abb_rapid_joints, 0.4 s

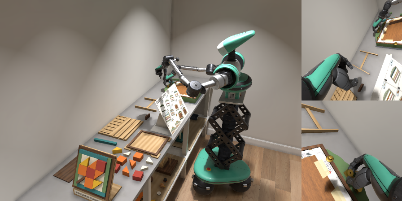R joints 55 31 -40 58 59 -57 -17, 660 -258 74, -1 1 -100, 91 42 0, 18, tips 14 30 124, 24 64 125, 6 63 125, -10 40 63, -21 39 57. L joints 77 58 -48 98 84 -81 1, 532 237 350, 0 0 -100, -82 57 0, 20, tips 15 -22 124, 15 -71 125, 6 -43 74, -10 -41 66, -21 -39 60. Torso joints 303. Base. Camera -193 2071 1089, 37 -82 -43, -91 -41 0
T_ROB_R: MoveAbsJ [55.0,31.4,-40.2,57.7,59.4,-56.8,-16.9], vmax, fine, tool0;
T_ROB_R: g_MoveTo 18.1;
T_ROB_R: Set_thumb [14.3,30.5,123.9];
T_ROB_R: Set_index [23.6,64.2,125.2];
T_ROB_R: Set_middle [6.2,62.8,124.6];
T_ROB_R: Set_ring [-9.7,40.0,63.2];
T_ROB_R: Set_little [-21.1,39.1,56.9];
T_ROB_L: MoveAbsJ [77.5,57.7,-48.5,98.3,83.8,-81.3,1.3], vmax, fine, tool0;
T_ROB_L: g_MoveTo 19.8;
T_ROB_L: Set_thumb [15.2,-22.5,124.3];
T_ROB_L: Set_index [14.9,-71.2,125.5];
T_ROB_L: Set_middle [6.4,-43.4,74.0];
T_ROB_L: Set_ring [-9.9,-40.5,65.7];
T_ROB_L: Set_little [-21.0,-38.7,60.0];
Set_torso [302.6];
Set_base [0.0,0.0,0.0];

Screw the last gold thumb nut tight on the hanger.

T_ROB_R: MoveAbsJ [52.5,26.9,-42.7,66.9,20.2,-69.6,49.4], vmax, fine, tool0;
T_ROB_R: g_MoveTo 2.8;
T_ROB_R: Set_thumb [16.3,40.9,121.2];
T_ROB_R: Set_index [22.6,58.2,123.2];
T_ROB_R: Set_middle [6.3,57.7,122.6];
T_ROB_R: Set_ring [-9.7,40.1,58.5];
T_ROB_R: Set_little [-20.7,39.1,54.5];
T_ROB_L: MoveAbsJ [77.5,57.7,-48.5,98.2,83.8,-81.3,1.2], vmax, fine, tool0;
T_ROB_L: g_MoveTo 19.6;
T_ROB_L: Set_thumb [15.4,-22.8,124.3];
T_ROB_L: Set_index [14.8,-71.6,125.5];
T_ROB_L: Set_middle [6.4,-43.5,74.2];
T_ROB_L: Set_ring [-10.0,-40.6,65.0];
T_ROB_L: Set_little [-20.7,-38.6,60.0];
